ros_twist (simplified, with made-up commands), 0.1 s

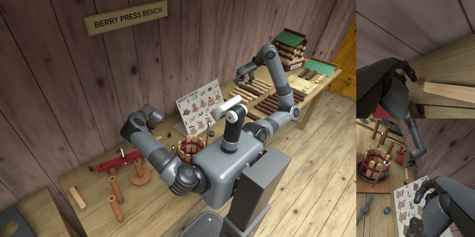R 305 -441 400, 1 0 -100, 62 78 0, 16, tips 17 24 107, 26 69 109, 6 44 75, -13 41 67. L 604 85 65, -16 15 -98, -83 -55 5, 30, tips 17 -15 110, 27 -78 112, 6 -44 75, -13 -40 67. Base. Camera -247 520 1057, 58 -49 -66, -66 -75 -1

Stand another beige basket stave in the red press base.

right_twist: {linear: {x: 0.000, y: 0.000, z: 0.000}, angular: {x: 0.00, y: 0.00, z: 0.00}}
right_gripper: {position: 0.016}
right_thumb: {thumb_x: 0.000, thumb_y: 0.000, thumb_z: 0.000}
right_index: {index_x: 0.000, index_y: 0.000, index_z: 0.000}
right_middle: {middle_x: 0.000, middle_y: 0.000, middle_z: 0.000}
right_ring: {ring_x: 0.000, ring_y: 0.000, ring_z: 0.000}
left_twist: {linear: {x: 0.042, y: 0.024, z: -0.012}, angular: {x: -0.63, y: -0.27, z: -0.86}}
left_gripper: {position: 0.024}
left_thumb: {thumb_x: 0.001, thumb_y: -0.018, thumb_z: -0.003}
left_index: {index_x: 0.000, index_y: 0.000, index_z: 0.000}
left_middle: {middle_x: 0.000, middle_y: 0.001, middle_z: -0.010}
left_ring: {ring_x: 0.000, ring_y: 0.000, ring_z: -0.011}
cmd_vel: {linear: {x: 0.000, y: 0.000}, angular: {z: 0.00}}
